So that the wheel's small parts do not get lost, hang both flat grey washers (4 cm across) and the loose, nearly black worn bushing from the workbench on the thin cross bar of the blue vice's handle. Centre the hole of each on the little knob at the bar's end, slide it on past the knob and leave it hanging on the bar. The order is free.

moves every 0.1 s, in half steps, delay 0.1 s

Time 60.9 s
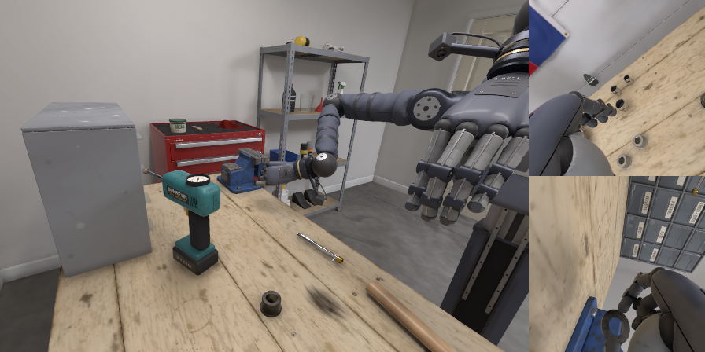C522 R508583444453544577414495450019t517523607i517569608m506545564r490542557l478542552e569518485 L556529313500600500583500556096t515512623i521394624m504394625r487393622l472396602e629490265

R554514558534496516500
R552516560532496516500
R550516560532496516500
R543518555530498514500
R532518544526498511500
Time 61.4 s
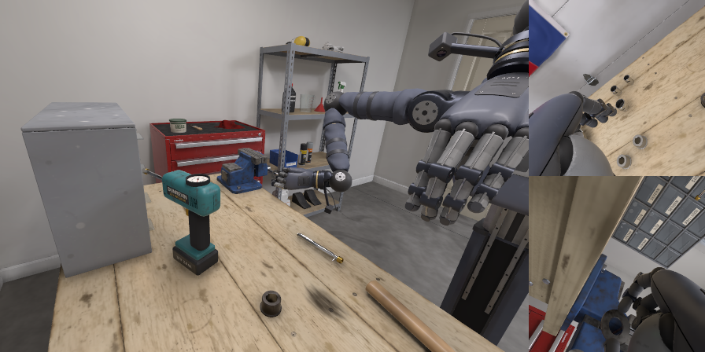C522 R522586460445511583417498445019t517523607i517569608m506545564r490542557l478542552e570520486 L556529313500600500583500556096t515512623i521394624m504394625r487393622l472396602e629490265

R520512530517498508500
hold
hold
R500500500
R500500500
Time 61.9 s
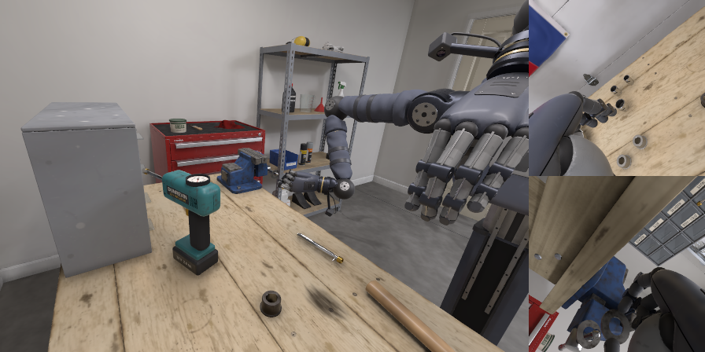C522 R525588466444500583417500444019t517523607i517569608m506545564r490542557l478542552e571522486 L556529313500600500583500556096t515512623i521394624m504394625r487393622l472396602e629490265

hold
hold
R488498516500502500500
R476498533
R474498537
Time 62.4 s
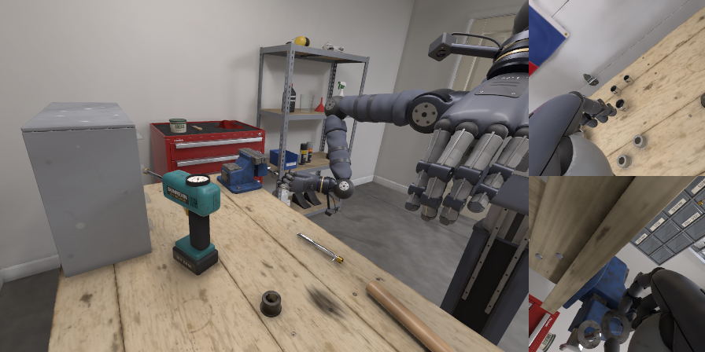C522 R524588467445500583417500445019t517523607i517569608m506545564r490542557l478542552e571521486 L556529313500600500583500556096t515512623i521394624m504394625r487393622l472396602e629490265

R478498533
R480500531
R481500529
R488500520
R494500513
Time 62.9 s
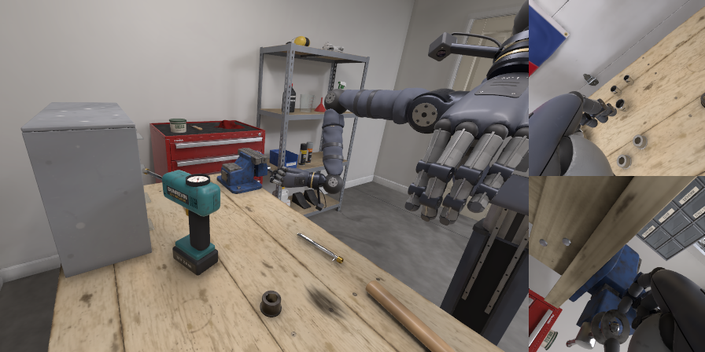C522 R518587476445500583417500445019t517523607i517569608m506545564r490542557l478542552e570515486 L556529313500600500583500556096t515512623i521394624m504394625r487393622l472396602e629490265

R495502509
R497502504
hold
R500500500
hold
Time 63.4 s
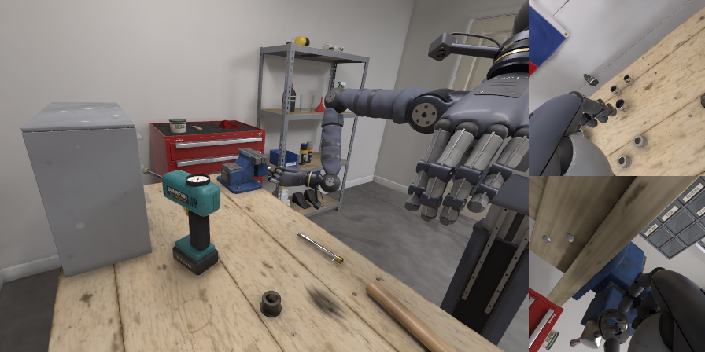C522 R517588478445500583417500445019t517523607i517569608m506545564r490542557l478542552e570514486 L556529313500600500583500556096t515512623i521394624m504394625r487393622l472396602e629490265

hold
hold
hold
hold
hold
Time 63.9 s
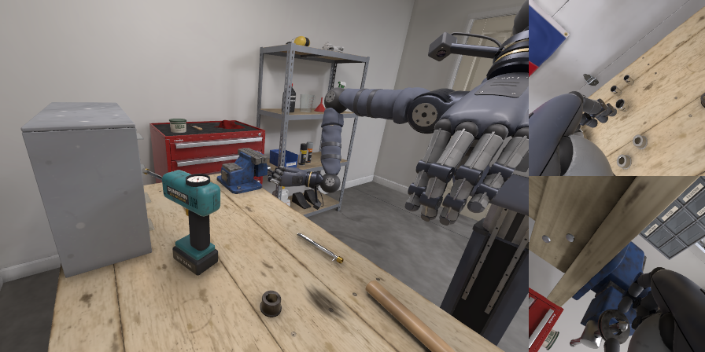C522 R517588478445500583417500445019t517523607i517569608m506545564r490542557l478542552e570514486 L556529313500600500583500556096t515512623i521394624m504394625r487393622l472396602e629490265

hold
Rt500503499i500496498
Rt500501500i500499500
Rt500499500i500501500
Rt500498500i500502500
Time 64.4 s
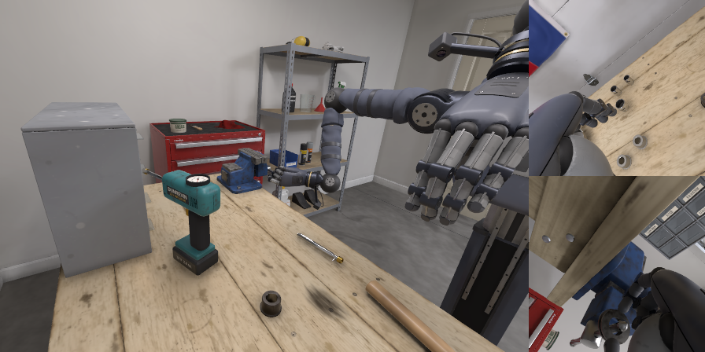C522 R517588478445500583417500445019t517523607i517569608m506545564r490542557l478542552e570514486 L556529313500600500583500556096t515512623i521394624m504394625r487393622l472396602e629490265

Rt500496500i500504500
Rt499494500i499507500m500499504r500500502l500498502
Rm500499507l500499503
Rm500499507r500499506l501497504
Rm500500506l501499505
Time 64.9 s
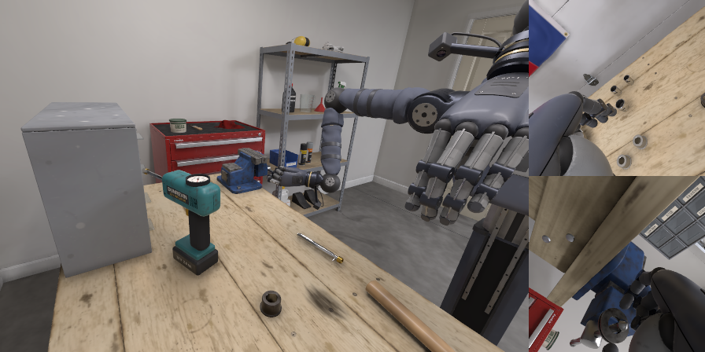C522 R517588478445500583417500445028t516517607i517576608m506544568r490542559l478540553e570514486 L556529313500600500583500556096t515512623i521394624m504394625r487393622l472396602e629490265

Rr500500504
R502500498r500500502l500501503
Rm500500501r500500502l500500502
R503498496
R507496489r500499501
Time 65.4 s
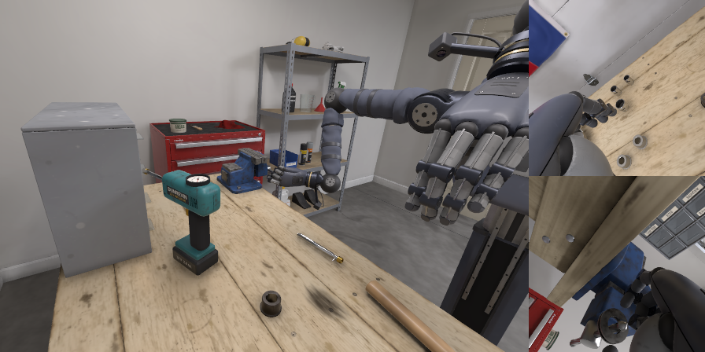C522 R517588478445500583417500445029t516516607i516577608m506544574r490541565l479539559e570515486 L556529313500600500583500556096t515512623i521394624m504394625r487393622l472396602e629490265

R512496482r500499501
R522498469
R528498450500500498500
R521492427491500493500
R511482408480500486500
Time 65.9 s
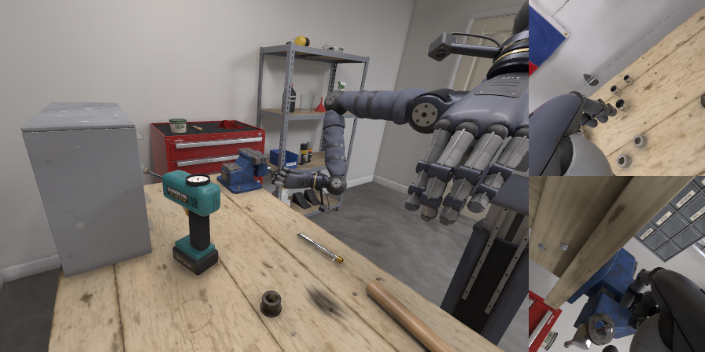C522 R522587469445502583417500445029t516516607i516577608m506544574r490540566l479539560e570518486 L556529313500600500583500556096t515512623i521394624m504394625r487393622l472396602e629490265

R502478401474500483500
R495478398472500483500
R491480398473500481500
R489482399473500481500
R489482399471500481500
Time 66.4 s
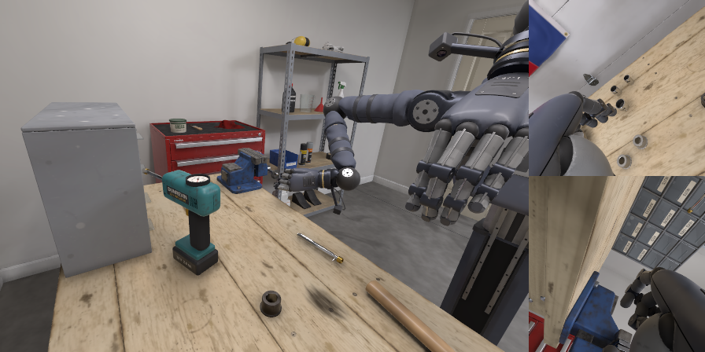C522 R522583444447527580416500445029t516516607i516577608m506544574r490540566l479539560e569523485 L556529313500600500583500556096t515512623i521394624m504394625r487393622l472396602e629490265

R489482399471500481500
R487484399472498483500e479566460
R487486399472498483500
R486486401471500481500
R486488401471500481500
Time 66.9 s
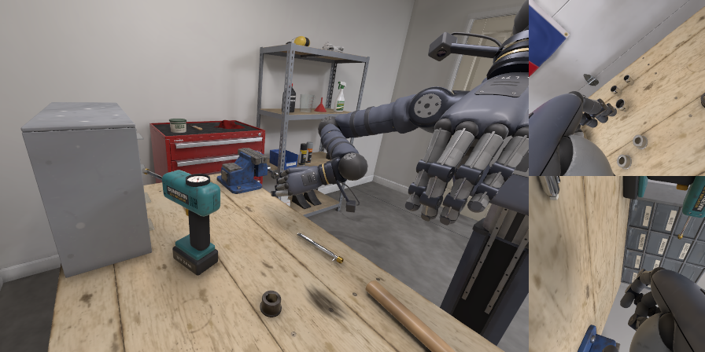C522 R519580416454556569417500445029t516516607i516577608m506544574r490540566l479539560e565542476 L556529313500600500583500556096t515512623i521394624m504394625r487393622l472396602e629490265

R488488401472500483500
R488490401472500483500
R486490401471500481500
R486490401471498481500
R486492401472498483500
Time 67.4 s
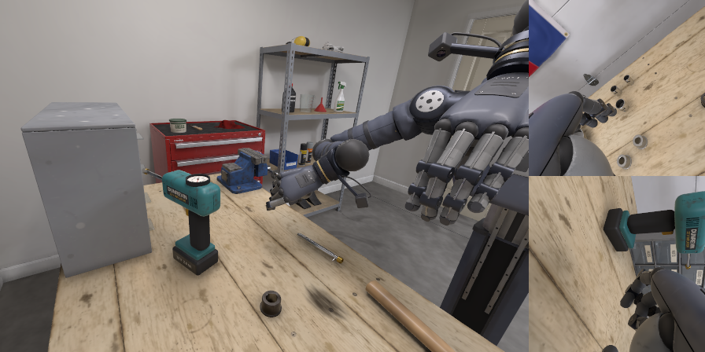C522 R516578388467579551416500445029t516516607i516577608m506544574r490540566l479539560e558558454 L556529313500600500583500556096t515512623i521394624m504394625r487393622l472396602e629490265

R486494401472500483500
R486496401471500481500
R486498401471500481500
R484502401472500483500
R484504403472500483500e496506432
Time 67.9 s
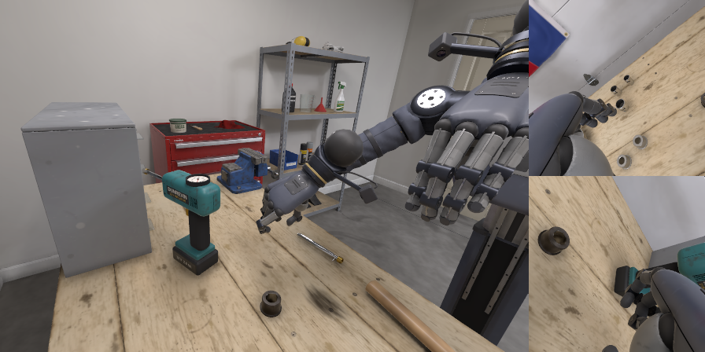C522 R512577360482594528417501445029t516516607i516577608m506544574r490540566l479539560e554565431 L556529313500600500583500556096t515512623i521394624m504394625r487393622l472396602e629490265

R486510403472500483500
R486514407472500483500
R491522425476500487500
R492522449483500490500
R497516474489500495500
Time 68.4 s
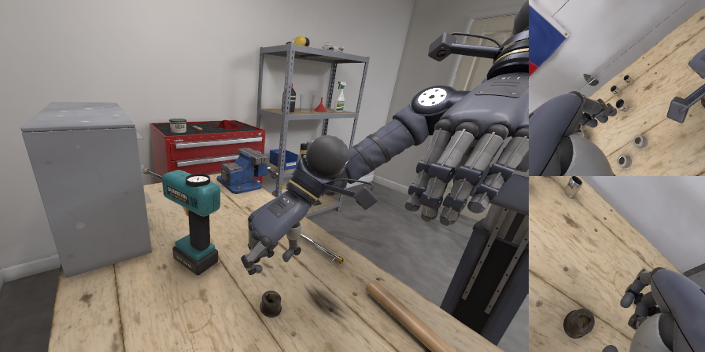C522 R509581332499600503417501445029t516516607i516577608m506544574r490540566l479539560e555567413 L556529313500600500583500556096t515512623i521394624m504394625r487393622l472396602e629490265

hold
hold
hold
hold
hold
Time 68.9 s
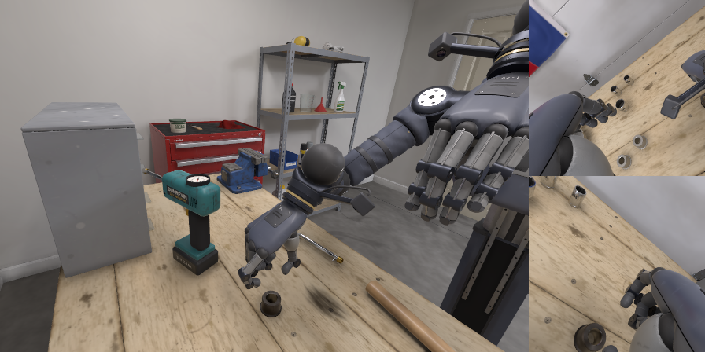C522 R509582330500600500417500445029t516516607i516577608m506544574r490540566l479539560e555568412 L556529313500600500583500556096t515512623i521394624m504394625r487393622l472396602e629490265

hold
Rt500499503i500503504m500500503
Rt502493511i501511513m499503520
Rt501483516i504521516m498524542
Rt499476513i506522511m499549546
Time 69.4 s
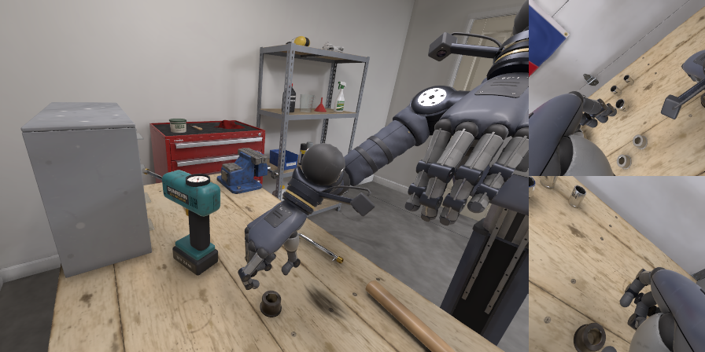C522 R509582330500600500417500445037t517512614i516585618m506544586r490540566l479539560e555568412 L556529313500600500583500556096t515512623i521394624m504394625r487393622l472396602e629490265

R500500500t498479505i506516503m501558530
Rt499489500m502537509
Rt499495499i502503500m501520500
hold
hold
